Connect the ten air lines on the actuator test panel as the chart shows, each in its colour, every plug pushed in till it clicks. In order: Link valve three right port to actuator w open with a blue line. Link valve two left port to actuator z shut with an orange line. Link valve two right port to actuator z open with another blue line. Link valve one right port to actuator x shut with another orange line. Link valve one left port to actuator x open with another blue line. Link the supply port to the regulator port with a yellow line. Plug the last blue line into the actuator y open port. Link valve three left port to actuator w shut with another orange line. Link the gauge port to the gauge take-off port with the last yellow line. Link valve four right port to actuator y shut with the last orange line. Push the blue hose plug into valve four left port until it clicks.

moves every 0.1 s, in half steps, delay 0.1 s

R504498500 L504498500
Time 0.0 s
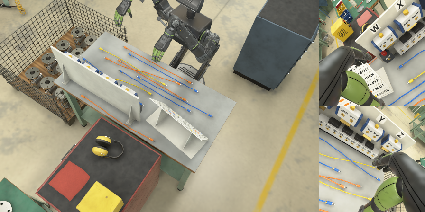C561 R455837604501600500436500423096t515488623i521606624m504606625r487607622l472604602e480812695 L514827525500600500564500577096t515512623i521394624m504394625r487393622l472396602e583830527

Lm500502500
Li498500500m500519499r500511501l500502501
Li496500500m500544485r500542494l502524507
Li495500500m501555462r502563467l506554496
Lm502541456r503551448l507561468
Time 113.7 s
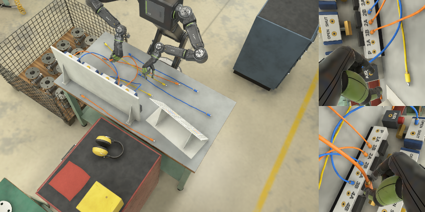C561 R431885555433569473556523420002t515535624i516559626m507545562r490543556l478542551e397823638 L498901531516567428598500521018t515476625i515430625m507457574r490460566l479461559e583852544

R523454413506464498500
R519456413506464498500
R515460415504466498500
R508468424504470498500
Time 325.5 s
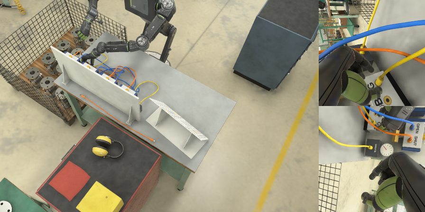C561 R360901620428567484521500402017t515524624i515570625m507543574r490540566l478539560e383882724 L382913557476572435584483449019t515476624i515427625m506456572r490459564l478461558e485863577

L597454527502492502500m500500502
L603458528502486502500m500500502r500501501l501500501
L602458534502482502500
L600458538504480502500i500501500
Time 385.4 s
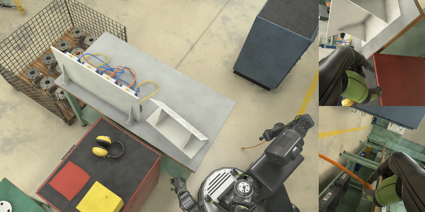C561 R766982466592539490511500599002t516534624i516557625m507545563r490543556l478542551e758898445 L535888337452587512477500403018t515476625i515429626m506456575r490460566l478461559e596850251

R500460502e500460500 L500460502e502462500
R500458500e502458500 L498458502e502460500
R500460500e500460500 L498462500e502462500
R500464502e498462498 L498466502e502462498
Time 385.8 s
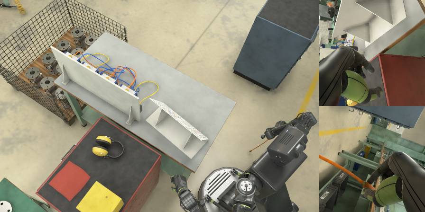C561 R767974466592539490511500599002t516534624i516557625m507545563r490543556l478542551e758890445 L535879337452587512477500403018t515476625i515429626m506456575r490460566l478461559e596842251

R498466502t500515495e496464496 L498466502e502458498
R498472500e496470498 L500472502e502462500
R498480500e498478500 L500478502e502474500
R500486502e502486500 L500486502e500486500
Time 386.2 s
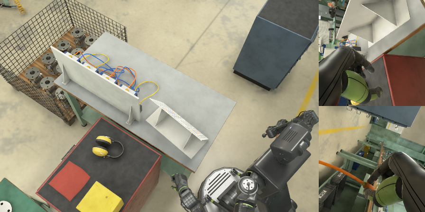C561 R767968466592539490511500599002t515534624i516557625m507545563r490543556l478542551e757882444 L535873337451587512477500403018t515476625i515429626m506456575r490460566l478461559e596834251

Re502492500
hold
hold
hold
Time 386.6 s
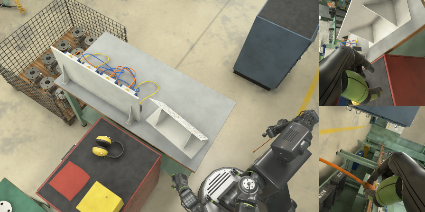C561 R767967466592539490511500599002t515534624i516557625m507545563r490543556l478542551e757881444 L535872337452587512477500403018t515476625i515429626m506456575r490460566l478461559e596832251

hold
hold
hold
hold
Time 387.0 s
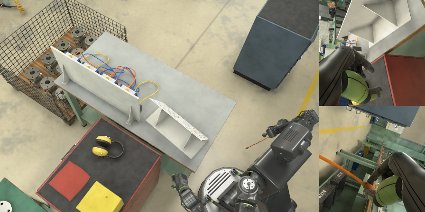C561 R767967466592539490511500599002t515534624i516557625m507545563r490543556l478542551e757881444 L535872337452587512477500403018t515476625i515429626m506456575r490460566l478461559e596832251

hold
hold
hold
hold
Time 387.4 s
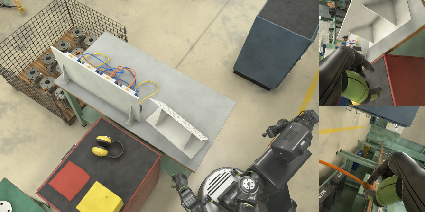C561 R767967466592539490511500599002t515534624i516557625m507545563r490543556l478542551e757881444 L535872337451587512477500403018t515476625i515429626m506456575r490460566l478461559e596832251

hold
hold
hold
hold
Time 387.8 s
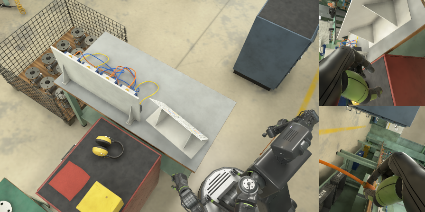C561 R767967466592539490511500599002t515534624i516557625m507545563r490543556l478542551e757881444 L535872337451587512477500403018t515476625i515429626m506456575r490460566l478461559e596832251

hold
hold
hold
hold
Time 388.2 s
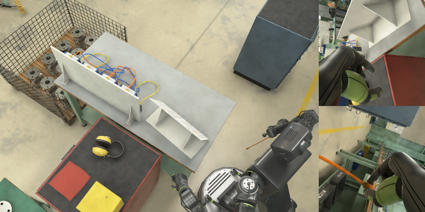C561 R767967466592539490511500599002t515534624i516557625m507545563r490543556l478542551e757881444 L535872337452587512477500403018t515476625i515429626m506456575r490460566l478461559e596832251

hold
hold
hold
R498498500
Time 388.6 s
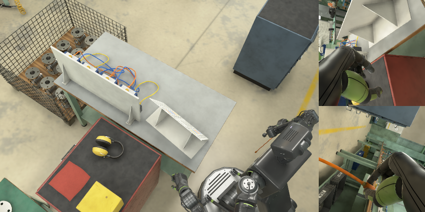C561 R767967466592539490511500599002t515534624i516557625m507545563r490543556l478542551e757881444 L535872337452587512477500403018t515476625i515429626m506456575r490460566l478461559e596832251

hold
hold
hold
hold
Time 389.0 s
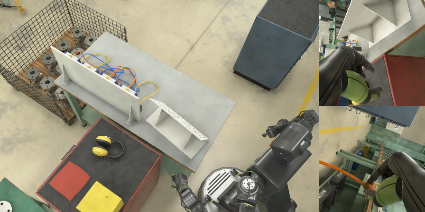C561 R767966466592539490511500599002t515534624i516557625m507545563r490543556l478542551e757881444 L535872337452587512477500403018t515476625i515429626m506456575r490460566l478461559e596832251

hold
hold
hold
hold
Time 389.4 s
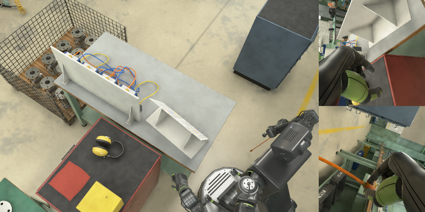C561 R767966466592539490511500599002t515534624i516557625m507545563r490543556l478542551e757881444 L535872337452587512477500403018t515476625i515429626m506456575r490460566l478461559e596832251

hold
hold
hold
hold
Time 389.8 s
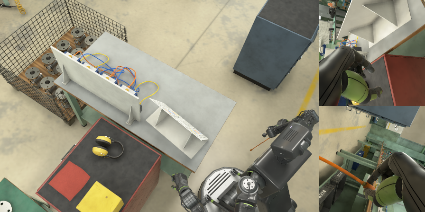C561 R767967466592539490511500599002t515534624i516557625m507545563r490543556l478542551e757881444 L535872337452587512477500403018t515476625i515429626m506456575r490460566l478461559e596832251

hold
hold
hold
hold
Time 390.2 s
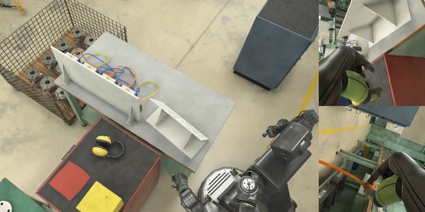C561 R767967466592539490511500599002t515534624i516557625m507545563r490543556l478542551e757881444 L535872337452587512477500403018t515476625i515429626m506456575r490460566l478461559e596832251

hold
hold
hold
hold
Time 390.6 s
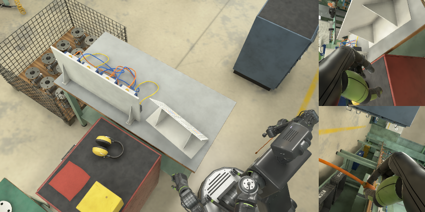C561 R767966466592539490511500599002t515534624i516557625m507545563r490543556l478542551e757881444 L535872337452587512477500403018t515476625i515429626m506456575r490460566l478461559e596832251

Rt500516495
hold
hold
hold
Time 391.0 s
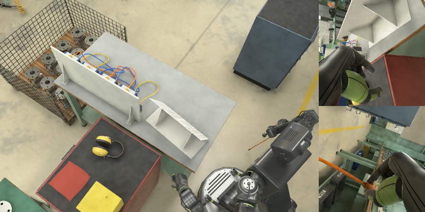C561 R767966466592539490511500599002t514534624i516557625m507545563r490543556l478542551e757881444 L535872337452587512477500403018t515476625i515429626m506456575r490460566l478461559e596832251

hold
hold
hold
hold
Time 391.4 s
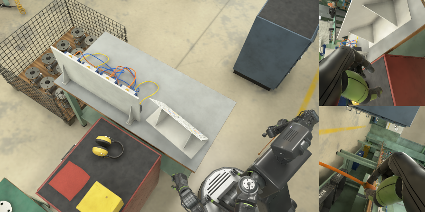C561 R767966466592539490511500599002t514534624i516557625m507545563r490543556l478542551e757881444 L535872337452587512477500403018t515476625i515429626m506456575r490460566l478461559e596832251

hold
hold
hold
hold
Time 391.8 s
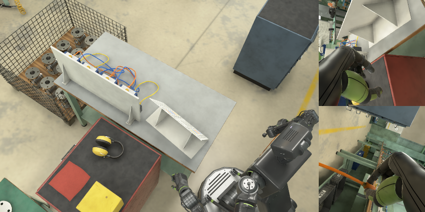C561 R767966466592539490511500599002t514534624i516557625m507545563r490543556l478542551e757881444 L535872337452587512477500403018t515476625i515429626m506456575r490460566l478461559e596832251

Rt503515495
hold
hold
hold
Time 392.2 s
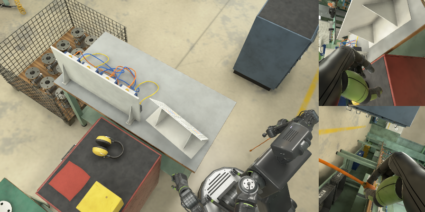C561 R767966466592539490511500599002t514534624i516557625m507545563r490543556l478542551e757881444 L535872337452587512477500403018t515476625i515429626m506456575r490460566l478461559e596832251

hold
hold
hold
hold
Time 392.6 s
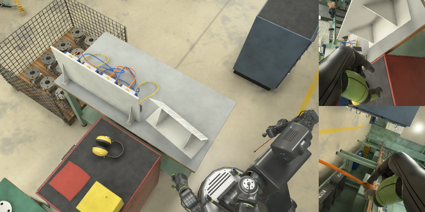C561 R767966466592539490511500599002t514534624i516557625m507545563r490543556l478542551e757881444 L535872337452587512477500403018t515476625i515429626m506456575r490460566l478461559e596832251

hold
hold
hold
hold
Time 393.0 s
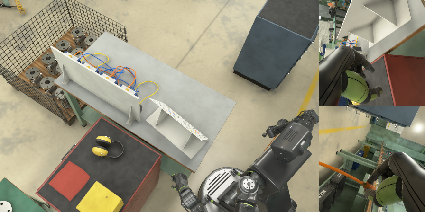C561 R767966466592539490511500599002t514534624i516557625m507545563r490543556l478542551e757881444 L535872337452587512477500403018t515476625i515429626m506456575r490460566l478461559e596832251

hold
hold
hold
hold
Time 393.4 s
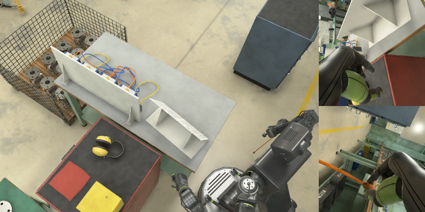C561 R767966466592539490511500599002t515534624i516557625m507545563r490543556l478542551e757881444 L535872337452587512477500403018t515476625i515429626m506456575r490460566l478461559e596832251

hold
hold
hold
hold
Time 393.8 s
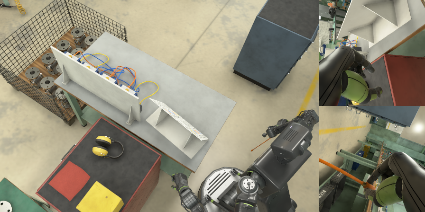C561 R767966466592539490511500599002t515534624i516557625m507545563r490543556l478542551e757881444 L535872337452587512477500403018t515476625i515429626m506456575r490460566l478461559e596832251

hold
R493494510500496500500
R485486519500492500500
R470474536500486498500
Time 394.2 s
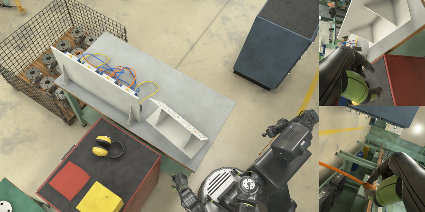C561 R766966467592539492509500600002t515534624i516557625m507545563r490543556l478542551e757880444 L535872337451587512477500403018t515476625i515429626m506456575r490460566l478461559e596832251

R455466552500480496500
R442456565500476494500
R438450571500472494500
R436448574502472494500
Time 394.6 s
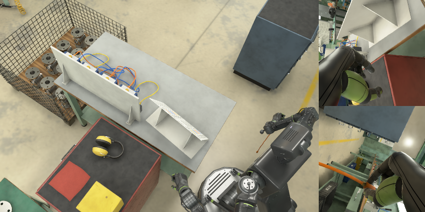C561 R755958479593536506494499600002t514534624i516557625m507545563r490543556l478542551e756878447 L535872337451587512477500403018t515476625i515429626m506456575r490460566l478461559e596832251

R436450574502472494500
R436450576500470494500
R438450575500470494500
R438450575502470494500
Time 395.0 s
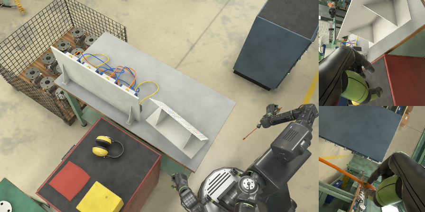C561 R741947496591532526472499596002t515534624i516557625m507545563r490543556l478542551e754874451 L535872337452587512477500403018t515476625i515429626m506456575r490460566l478461559e596832251

R438448575502470494500
R440446573500470494500e493474520
R440442571500472494500
R440436567502474496500
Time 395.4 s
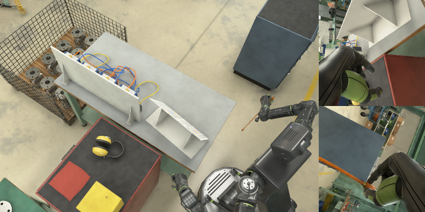C561 R728935513585527546452500588002t515534624i516557625m507545563r490543556l478542551e753870455 L535872337452587512477500403018t515476625i515429626m506456575r490460566l478461559e596832251

R442430563502474498500
R447424559502476500500t503516494i502487495
R447418557500476500500
R447418555500478498500
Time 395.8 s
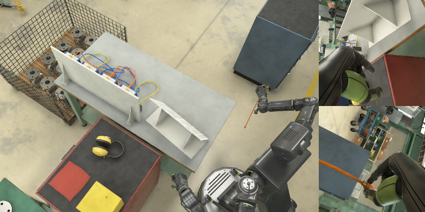C561 R715920526575525561437500578002t515534624i516557625m507545563r490543556l478542551e753864457 L535872337452587512477500403018t515476625i515429626m506456575r490460566l478461559e596832251

R447418557502478498500
R447420555502478500500
R449418557500476500500
R449418555500476500500
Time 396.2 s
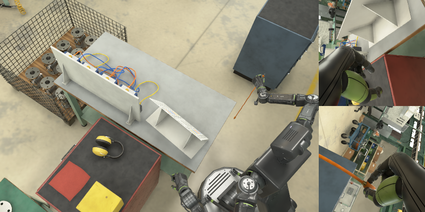C561 R703902539565524572425500567001t515535624i516558625m507545563r490543556l478542551e753859459 L535872337452587512477500403018t515476625i515429626m506456575r490460566l478461559e596832251

R447416555502478500500
R449418553502478498500
R451416549500478498500
R458408536500480500500
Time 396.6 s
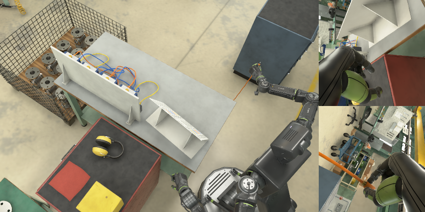C561 R691885551552523582415501553001t516535624i516558625m507545563r490543556l478542551e751856461 L535872337452587512477500403018t515476625i515429626m506456575r490460566l478461559e596832251

R467400522502484500500e496474508
R476396507502488500500
R482390497500490500500t502514495i503485494
R484386491500490502500
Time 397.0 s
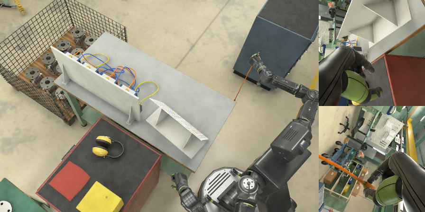C561 R684863555543522588410501544001t516535624i516558625m507545563r490543556l478542551e750852463 L535872337452587512477500403018t515476625i515429626m506456575r490460566l478461559e596831251

R487386489500490502500
R485386489500490500500
R485386489500490500500
R484388491500492500500
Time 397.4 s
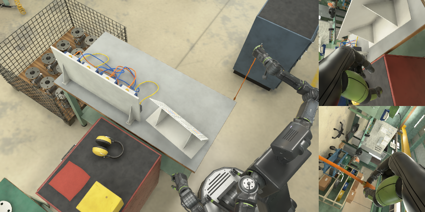C561 R681839553536523591407500537001t516535624i517558625m507545563r490543556l478542551e749847464 L535872337452587512477500403018t515476625i515429626m506456575r490460566l478461559e596831251

R484386491500492500500
R485386489500492500500
R485388485500492500500e459468522 Le500502500
R481392475500490500500
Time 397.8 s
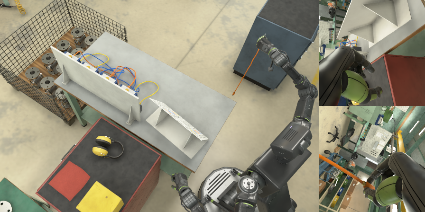C561 R677815550530523593405500531001t516535624i517558625m507545563r490543556l478542551e741843469 L535872337452587512477500403018t515476625i515429626m506456575r490460566l478461559e596831251

R478398463500490500500
R473406448500492500500
R470410436500492500500
R468414430502492500500
